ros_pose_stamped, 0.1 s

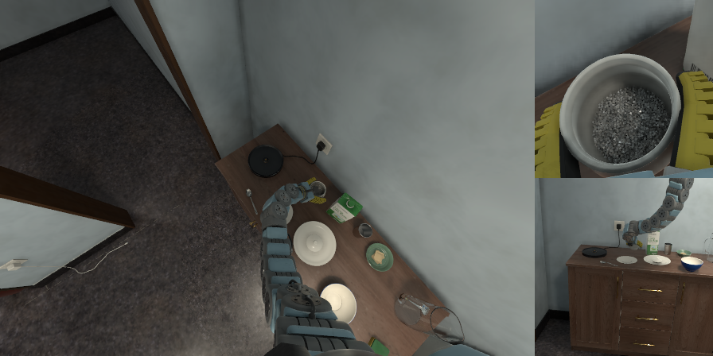R 366 -423 69, -23 -78 -58, -96 28 0, 84. Base. Camera 265 -34 1039, 29 -22 -93, -60 -80 0
pose: {position: {x: 0.3664, y: -0.4227, z: 0.0685}, orientation: {x: 0.533, y: -0.712, z: 0.275, w: 0.364}}
gripper: {position: 0.0840}
base: {forward: 0.0000, left: 0.0000, turn_left: 0.000}

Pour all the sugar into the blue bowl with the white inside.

pose: {position: {x: 0.3644, y: -0.3882, z: 0.0844}, orientation: {x: 0.517, y: -0.722, z: 0.268, w: 0.374}}
gripper: {position: 0.0740}
base: {forward: -0.0001, left: -0.0001, turn_left: 0.000}
